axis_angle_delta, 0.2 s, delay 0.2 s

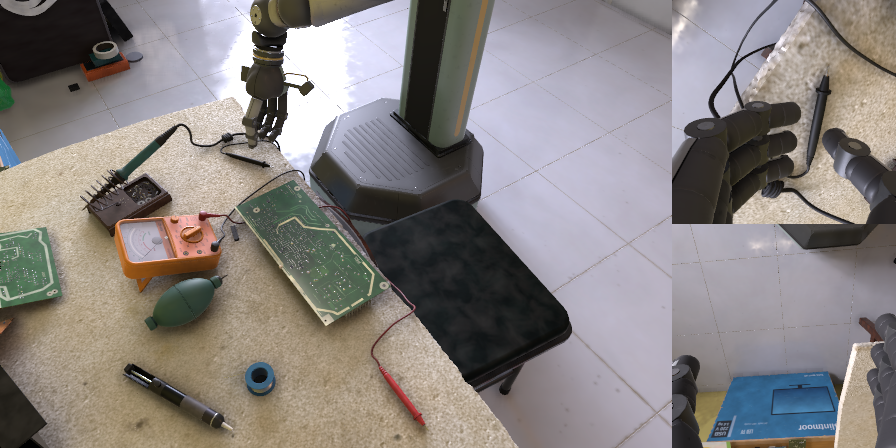R 351 -200 267, 0 0 -100, 0 100 0, 126, tips 0 -75 145, 23 74 147, 0 74 147, -23 74 147. L 523 173 40, 29 19 -94, 78 53 34, 19, tips 0 39 145, 23 2 139, 0 2 139, -23 2 139. Camera 854 975 752, -35 -55 -76, -84 54 0

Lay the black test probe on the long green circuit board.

right position: 0.0 0.0 0.0
left position: 3.2 0.3 -3.0; rotation: 0.04 0.15 -0.99 0.5; gripper: 1.9; thumb: 0.0 0.1 0.0; index: 0.0 0.0 0.0; middle: 0.0 0.0 0.0; ring: 0.0 0.0 0.0
